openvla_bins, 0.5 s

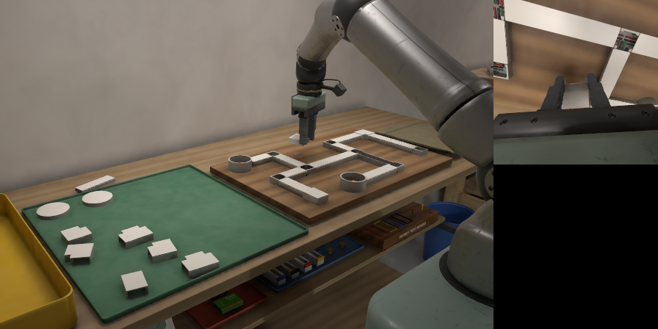R 164 -73 1249, 0 93 36, -55 30 -78, 34. Camera 477, 1 -93 -37

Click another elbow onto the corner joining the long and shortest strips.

197 112 181 128 178 148 65
